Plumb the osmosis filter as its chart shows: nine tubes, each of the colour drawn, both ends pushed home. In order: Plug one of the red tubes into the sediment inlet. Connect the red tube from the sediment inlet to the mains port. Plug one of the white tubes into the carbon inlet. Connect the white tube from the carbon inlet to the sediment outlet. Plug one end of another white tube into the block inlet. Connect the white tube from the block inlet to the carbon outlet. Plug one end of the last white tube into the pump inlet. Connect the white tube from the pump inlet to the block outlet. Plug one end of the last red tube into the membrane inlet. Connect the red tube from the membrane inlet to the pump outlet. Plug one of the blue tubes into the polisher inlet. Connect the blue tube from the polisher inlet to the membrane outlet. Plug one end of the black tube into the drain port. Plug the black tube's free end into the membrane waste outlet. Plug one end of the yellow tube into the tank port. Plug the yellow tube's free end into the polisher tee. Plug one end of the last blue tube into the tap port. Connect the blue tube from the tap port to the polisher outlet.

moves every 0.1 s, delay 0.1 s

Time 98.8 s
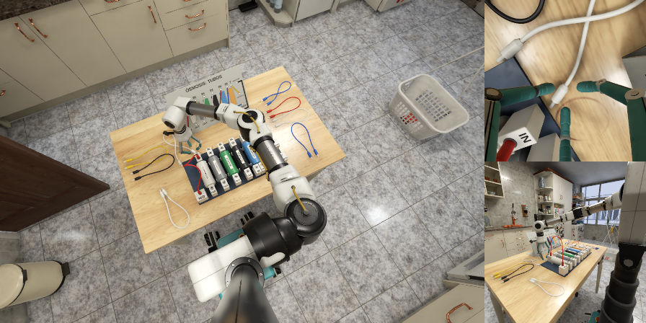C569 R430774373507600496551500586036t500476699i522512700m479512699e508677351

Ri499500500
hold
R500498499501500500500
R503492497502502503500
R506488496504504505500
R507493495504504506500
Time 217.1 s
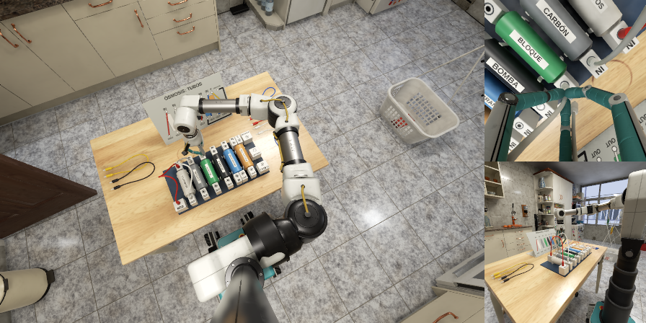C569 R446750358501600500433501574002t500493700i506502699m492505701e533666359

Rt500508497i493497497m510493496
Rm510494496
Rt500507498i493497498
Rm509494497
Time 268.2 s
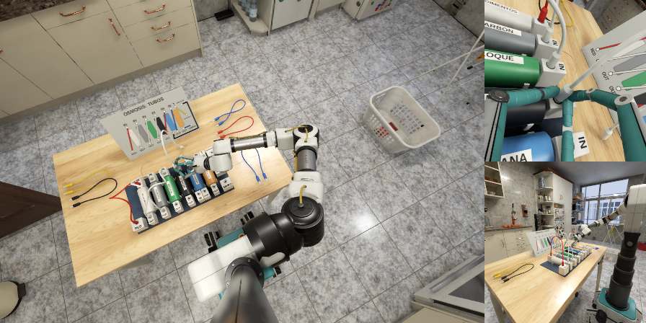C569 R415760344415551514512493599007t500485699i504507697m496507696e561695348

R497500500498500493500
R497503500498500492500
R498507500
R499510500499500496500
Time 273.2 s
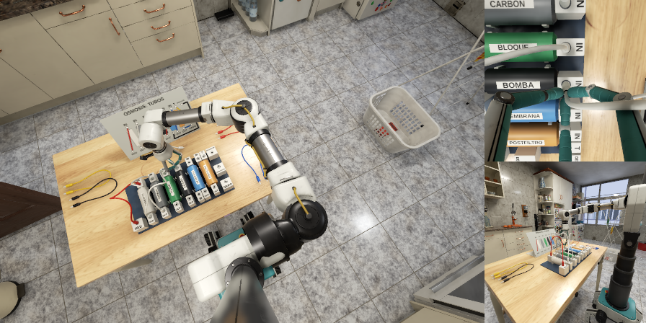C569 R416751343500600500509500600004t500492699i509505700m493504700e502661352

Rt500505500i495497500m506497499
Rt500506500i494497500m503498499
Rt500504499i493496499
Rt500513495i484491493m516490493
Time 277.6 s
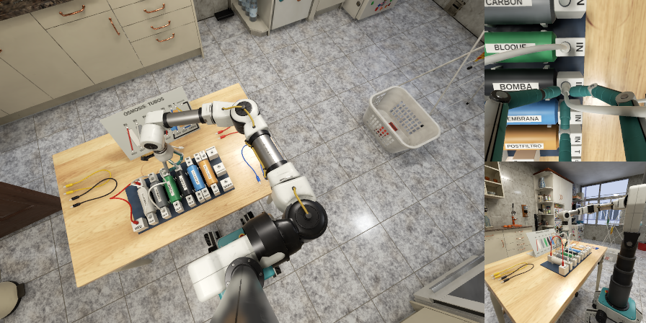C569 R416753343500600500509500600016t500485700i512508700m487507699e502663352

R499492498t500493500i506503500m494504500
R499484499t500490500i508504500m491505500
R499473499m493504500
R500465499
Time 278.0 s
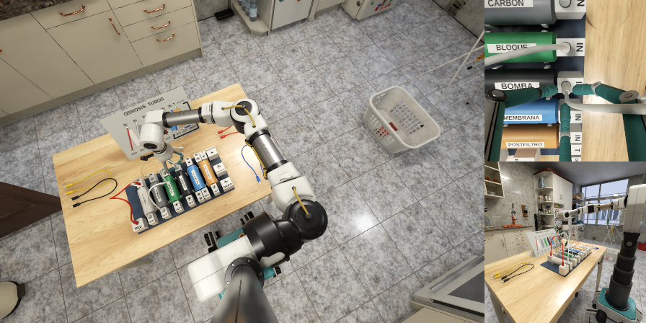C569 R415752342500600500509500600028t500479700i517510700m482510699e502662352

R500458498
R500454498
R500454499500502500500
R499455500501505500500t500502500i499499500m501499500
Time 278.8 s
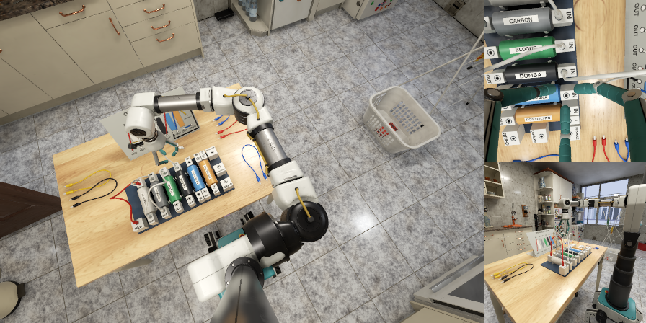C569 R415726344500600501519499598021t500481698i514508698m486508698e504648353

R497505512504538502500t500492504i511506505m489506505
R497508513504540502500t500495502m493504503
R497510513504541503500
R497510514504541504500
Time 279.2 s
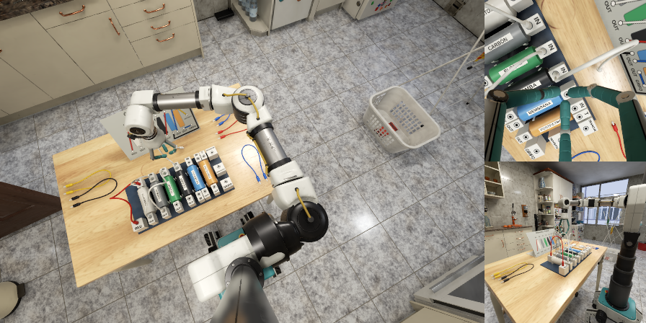C569 R414727348499600506562496578023t500481699i515508699m484509699e503648353

R497511515504541504500i501501500
R496511515504541505500
R496511515504541505500
R496511514503541506500e497501499
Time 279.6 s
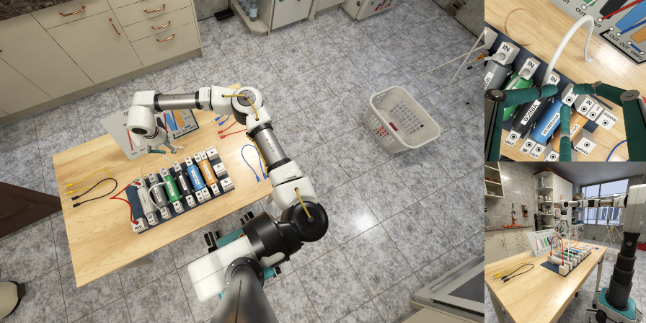C569 R413730353499599510589497546026t500481700i517510699m483510700e503649353

R497511514503541506500e497502499
R497511515503541507500e500505500
R497510514504541507500e500508500
R497510513504541508500e500508500
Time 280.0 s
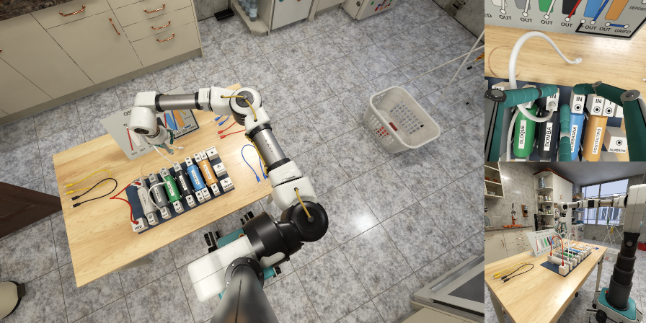C569 R412734359498599514600502500026t500481700i517510699m483510700e502649353

R497508511503538507500e498505499
R498506509503534507500
R498504506502526505500
R499503504502518504500
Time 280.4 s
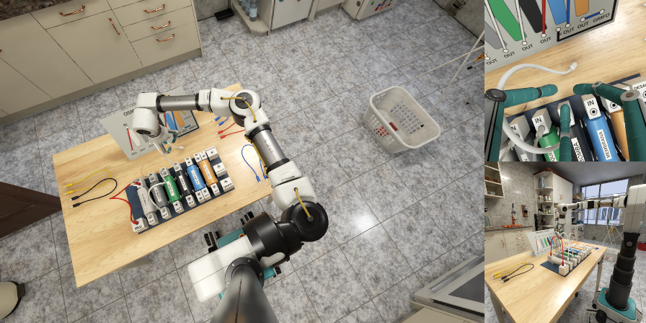C569 R412737364497598519590511457026t500481700i517510699m483510700e502651352

R499502501501511503500
hold
hold
hold
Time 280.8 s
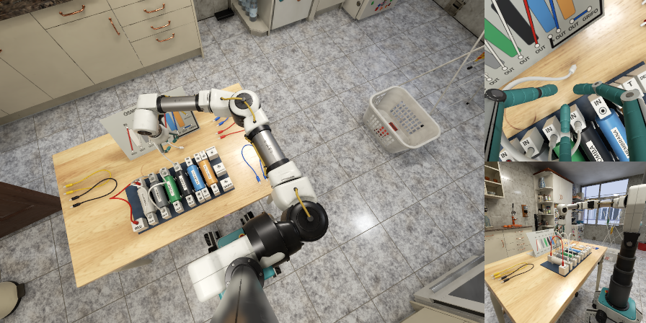C569 R411738365496598521581515443026t500481700i517510699m483510700e502651352

hold
R504513502501502505500
R508527505501504510500
R513541508501505515500
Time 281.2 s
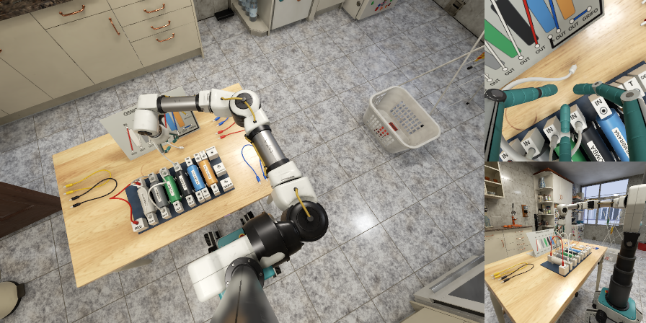C569 R411739365495598521580517442026t500481700i517510699m483510700e503652353

R514543509501505516500
R512537507501505515500
R508527504501504511500
R504516501501502507500
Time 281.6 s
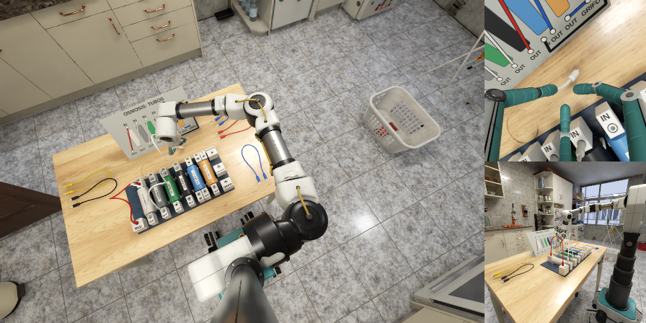C569 R415754369479595524571532437026t500481700i517510699m483510700e517662357

hold
hold
hold
hold
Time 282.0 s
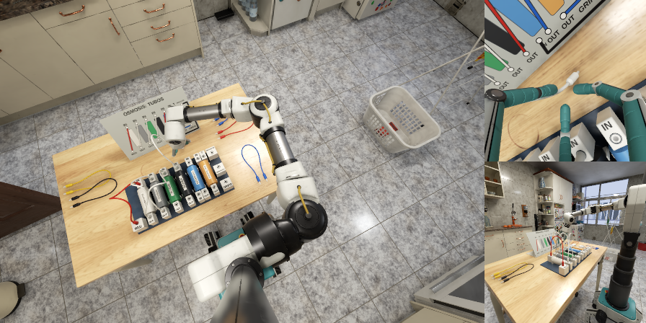C569 R415757369475594525569535437026t500481700i517510699m483510700e518663357

R498505500
R496511502
R494517503500499500500
R493519504
R494518503
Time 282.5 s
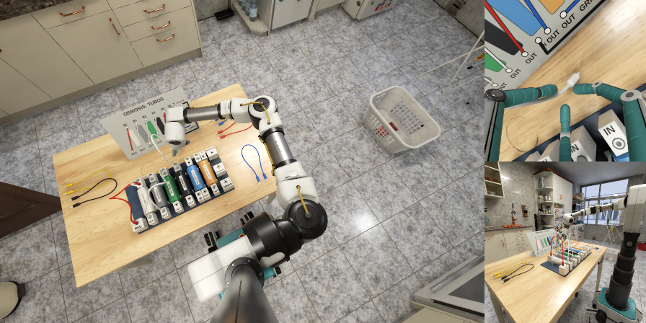C569 R414760370475594524569535437026t500481700i517510699m483510700e517665357

R496514502
R497510501
R498506500
hold
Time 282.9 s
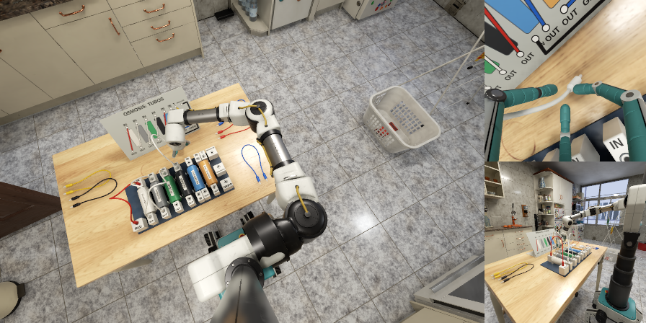C569 R413766371475594524570535437026t500481700i517510699m483510700e515668356

R499500500
hold
Rt500505500i496498500m505497500
hold
Rt500505500i496498500m505497500
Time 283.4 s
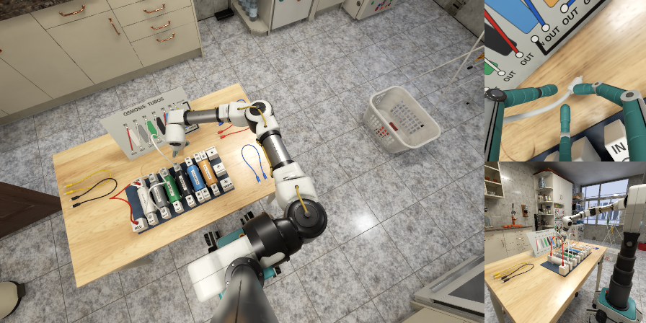C569 R412767372475594524570535437025t500481700i517510699m484510700e515669355

Rt500505500i496497500m505497500
Rt500505500i496497500m505497500
Rt500505500i496497500m505497500
Rt500505500i496498500m505497500
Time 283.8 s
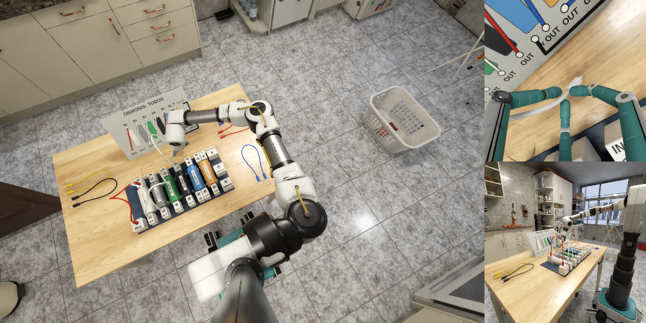C569 R412766372475594524570535437010t500489700i511506699m491505700e515669355

Rt500505500i495497500m505497500
Rt500506500m505497500
Rt500507499i494496499m506496499
Rt500502499i493496499m507496499
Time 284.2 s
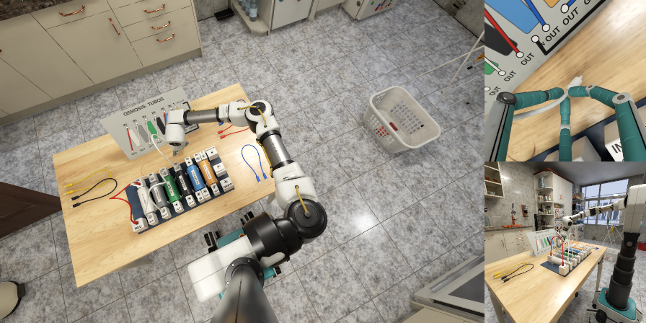C569 R412766372475594524570535437005t500491701i510506701m494504701e515669356

Ri492495498m503498498
hold
Ri491496498
Rm503499499
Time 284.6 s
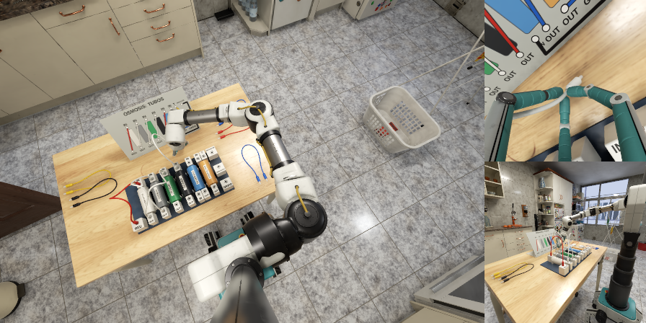C569 R412766372475594524570535437005t500490701i509504701m494503701e515669356

hold
Rt500508497i491495496m508496497
Rt500514495i483491492m516492493
Rt500520492i476487488m523488489
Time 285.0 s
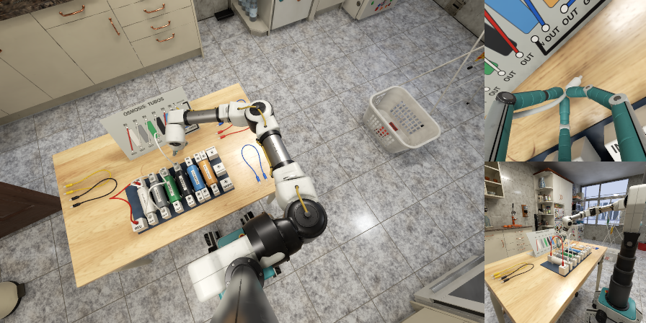C569 R412766372475594524570535437004t500490701i508504701m493503701e515669356

Rt500520492i475486487m524487488
hold
hold
hold
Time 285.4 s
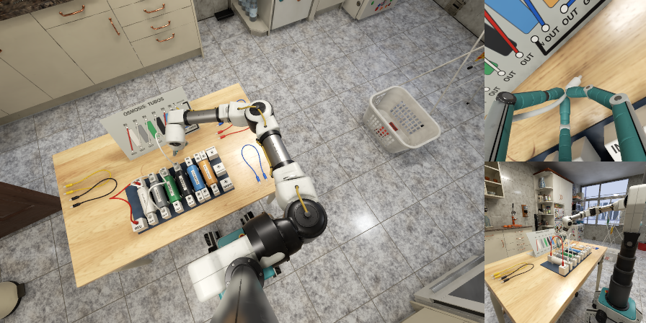C569 R412766372475594524570535437003t500491700i508504701m494503700e515669356

hold
R499492499
R500483499
R502471498500501500500t500518493i476487489m522488490
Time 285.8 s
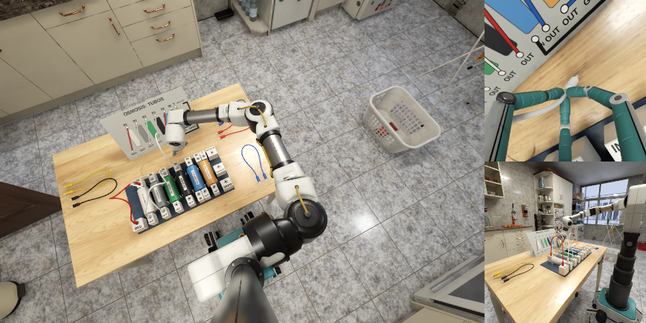C569 R412765372475594524570535437002t500492700i508504701m495503700e515669355

R505464496499502500500t500514495i481490492m516490493
R512460492498504500500t500510497i486493495m508492496
R519460489497507500500e520475507
R529463483495510500500e526477507
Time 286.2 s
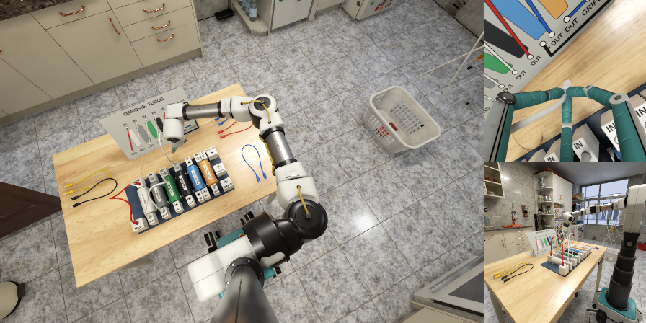C569 R415754371475594524568534435002t500491700i508504701m498504700e518663357

R536468477494514500500i486493494
R541475470493517500500
R542481464492519499500
R538486457491521499500t500511496i485492494m510492495
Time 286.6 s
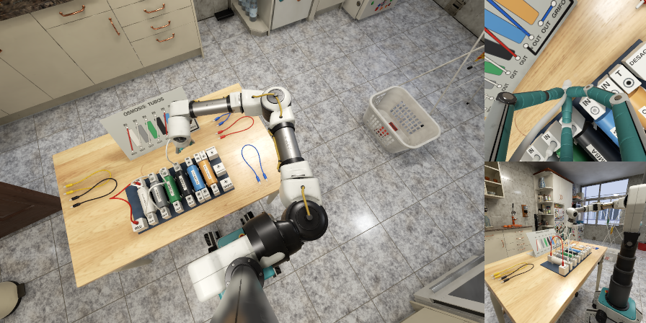C569 R429744361479595521554529421002t500491700i508504701m498504700e530655360

R532490452491522499500t500513495i483491493m512490494
R522494447491524499500t500514495i481490492m514489493
R512496444491524498500t500510496i486493494m508492495e492501500
R501498441491525498500e477502498
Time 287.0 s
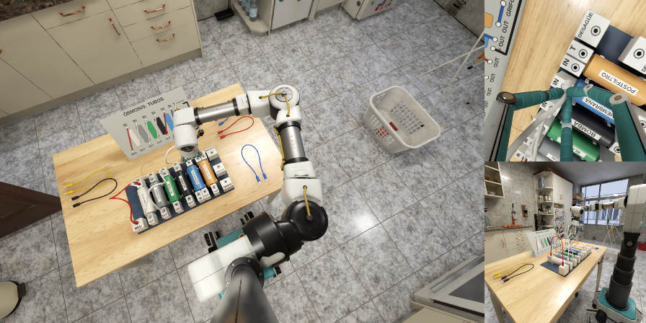C569 R437741347483597517534521408002t500491700i508504701m498504700e533655360

R492498441491525498500
R484499441492525498500
R477499443492524497500
R472500444493524497500
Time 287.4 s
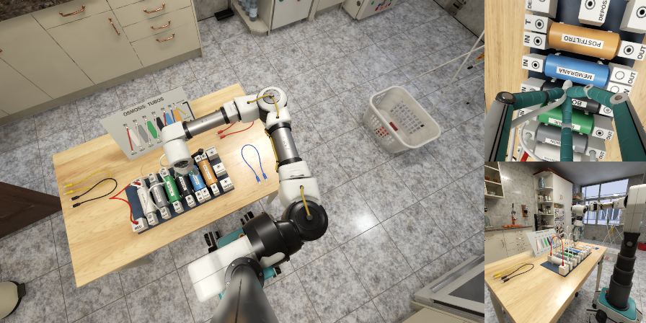C569 R435741327489599511506511401002t500491700i508504701m498504699e523656359

R470500445493524497500t500511496i485492494m510492495
R469501445494524497500t500510497i486493495m508492496
R470502447494524497500
R472503452495523497500
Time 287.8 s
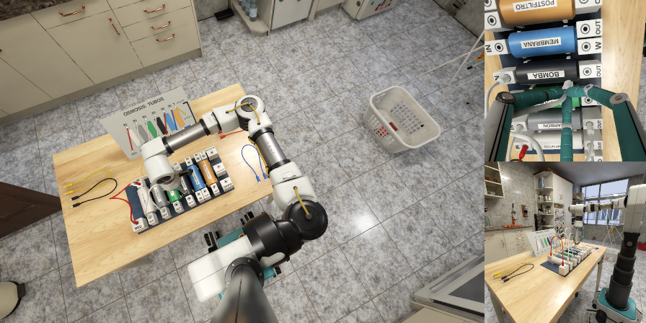C569 R425742307496600505476503403002t500491700i508504701m498504699e501661352

R477504459495521497500
R483504469496516498500
R489503479498512498500
R494502487
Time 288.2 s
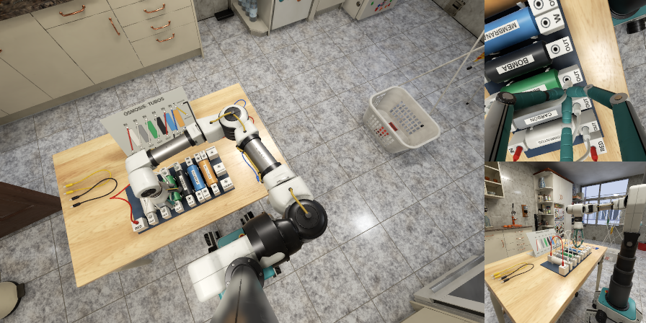C569 R419743296499600500457500410002t500491700i508504701m497504699e492664347

hold
hold
hold
hold
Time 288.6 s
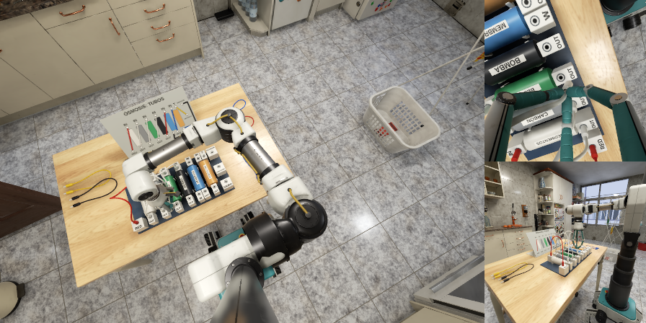C569 R418744294500600500454500411002t500491700i508504701m498504699e490665346

hold
R501503505
R502507510
R502511512
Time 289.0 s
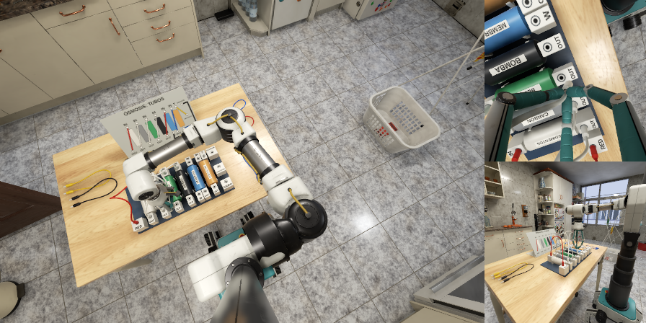C569 R418744295500600500454500411002t500491700i508504701m498504699e490665346

R501512510
R500511506
R498510502
R499508498
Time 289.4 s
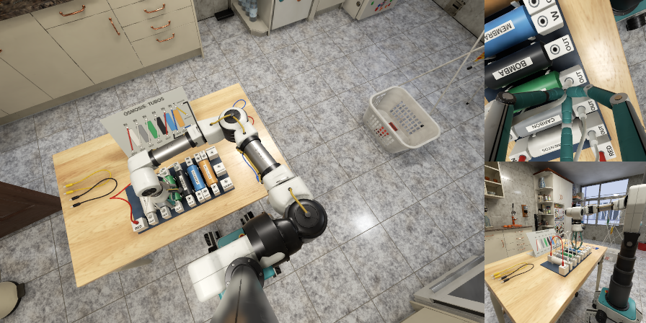C569 R419748298500600500454500411002t500491700i508504701m498504699e492667347

R500506494
R501503492
R502502491t500512496i484492494m511491495
R501501493t500514495i482490492m513490494
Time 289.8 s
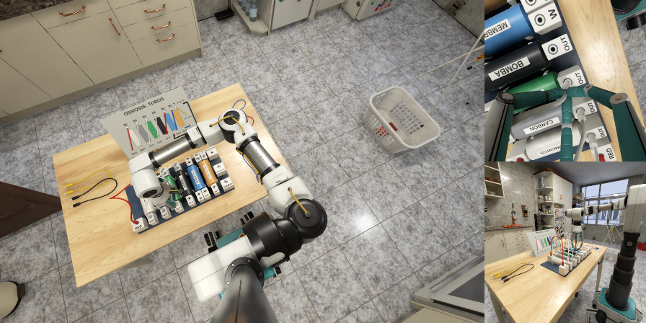C569 R419750297500600500454500411002t500491700i508504701m498504699e492668347

Rt500515494i480489491m515489492
Rt500517493i478488490m517487491
Rt500518493i476487489m519486490
Rt500519492i475486488
hold
Rt500516494i479489491m515488492
R500501499t500513496i483491493m512490494
R499501500t500511496i485492494m509492495
R499502500t500510497i487493495m508493496
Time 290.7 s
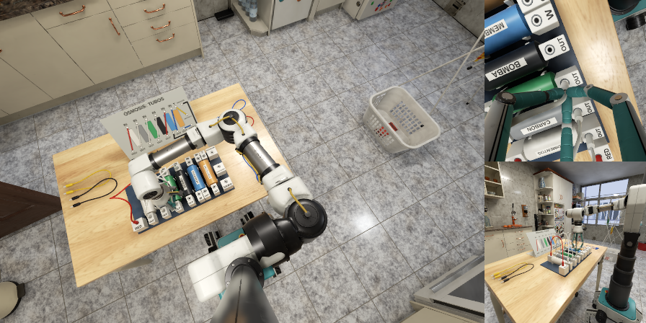C569 R419750296500600500454500411002t500492700i508504700m498504699e491668346

Rt500509498i488494496m506493497
R500503499t500508498i489495496m506494497
Rt500507498m505494498
Ri490495497
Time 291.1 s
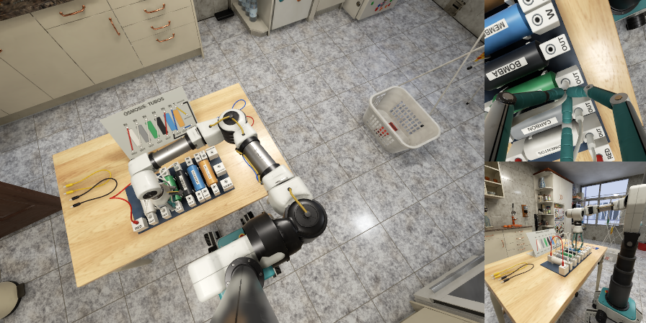C569 R419750297500600500454500411002t500492700i508504701m498505699e491668346

Rm504494498
hold
Rt500506498i491495497
hold
R500503498t500511496i485492494m509491495
R500507498t500527488i466481481m528480483
R500512498t500543476i447470462m547469464
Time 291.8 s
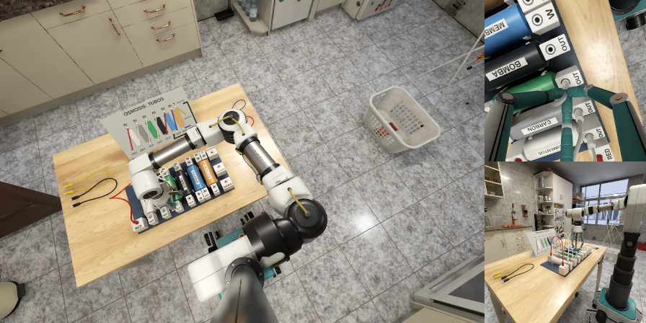C569 R419750297500600500454500411002t500492700i508504701m498505699e491668346

R501519499t500553467i436464447m558463449
R501522500i437464447
R502525500
R502527500t500548471i439467453m554466455
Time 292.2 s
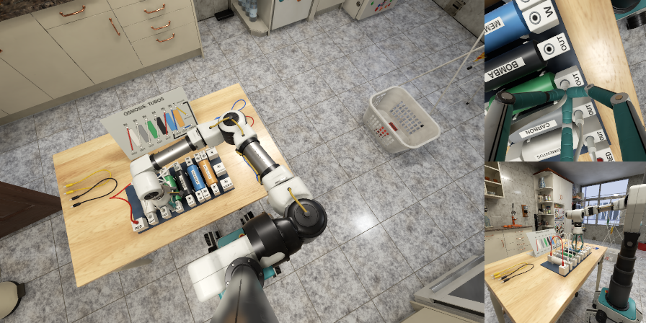C569 R418753297500600500454500411000t500494698i508502699m499503697e491670346

R502523500t500548473i439468455m553467457
Rt500549472i439468454m554467456
R502523501t500550472i438468453m555467455
R502521501t500551471i437467452m555466454
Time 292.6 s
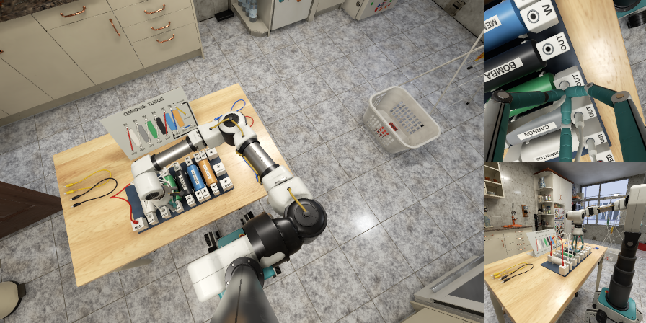C569 R417755297499600500454499411000t500493696i508501697m499502696e490671347

R501512500
R501504500
R501502500
Rm556466454
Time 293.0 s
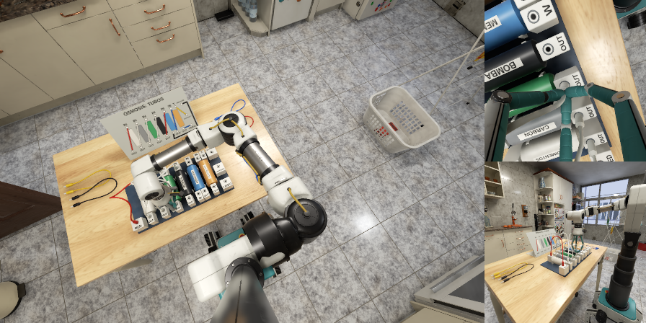C569 R418754297500600500454500411000t500493696i508501697m499502696e490671346

hold
hold
R501499500
R501496500
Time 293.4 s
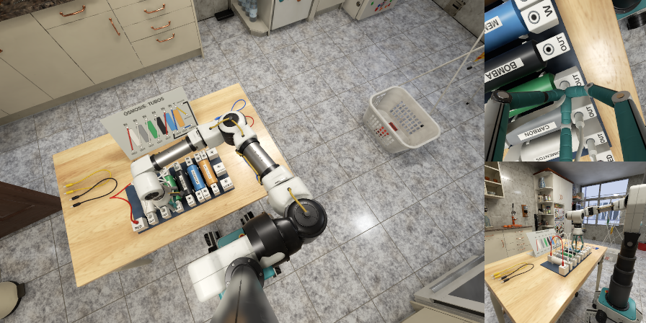C569 R418754297500600500454500411000t500493696i508501697m499502696e491671346

R501496500
R501498499
R501503499i437467451
R500507499e501502500
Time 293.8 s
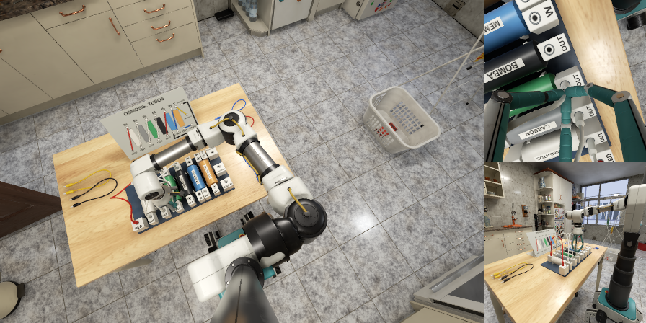C569 R419753296500600500454500411000t500493696i508501697m499502696e492670346

R500505499
R500501499t500549473i438468453m555467454
R500500499t500539481i450474468m543474470
R500499499t500514496i479491492m514491493
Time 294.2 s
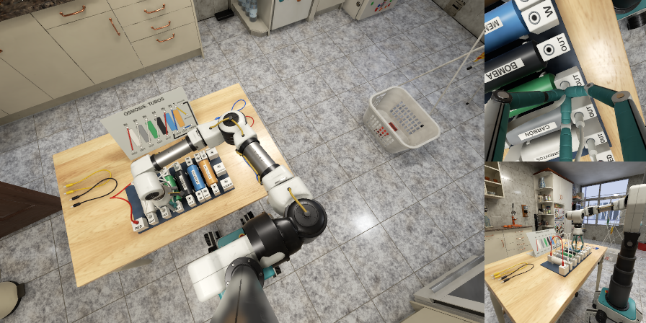C569 R419754297500600500454500411000t500493696i508501697m499502696e491670346

R500492499t500489502i507507501m486507502
R500484499t500482503i514512502m478511503
R500472499t500479503i516513502m475512503
R500463499t500488501i511508501m487507501
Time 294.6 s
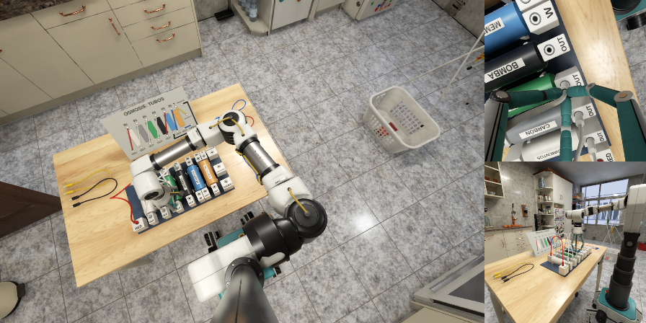C569 R419752296500600500454500411015t500484698i513506698m490507698e492669346

R500456499t500499500i502501500m498501500
R500451499m503498500
R500445500t500503500
R501441503500499500500i499499500
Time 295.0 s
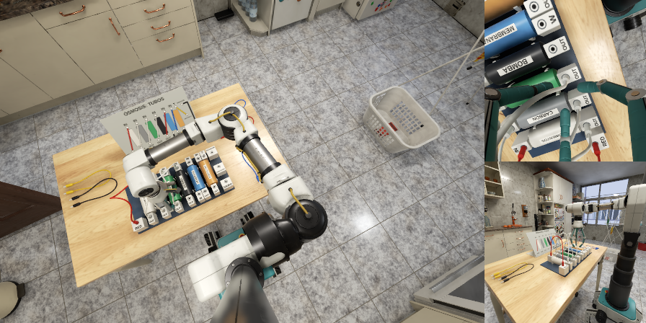C569 R419739296500600500454500411039t500474700i522513699m477513699e492662347

R505440511500496500500
R510441521500493500500
R518447535500489499500
R524455548500485499500
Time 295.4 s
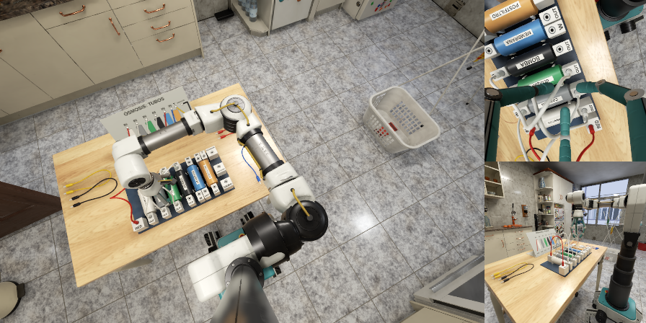C569 R421717301500600500458500409036t500475700i521512699m479512700e497649351

R529466560500483499500
R532476568500482500500
R534484571500481500500
R535490573500481500500
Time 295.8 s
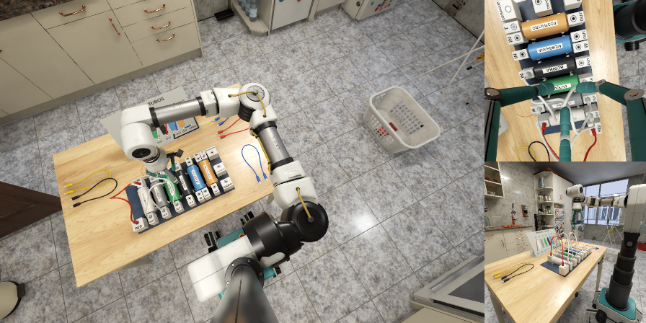C569 R429706318500600500474500403036t500475700i521512699m479512700e509646355

R535494573500482500500
R535497574501482500500
R535500573501482499500
R535502573501482499500
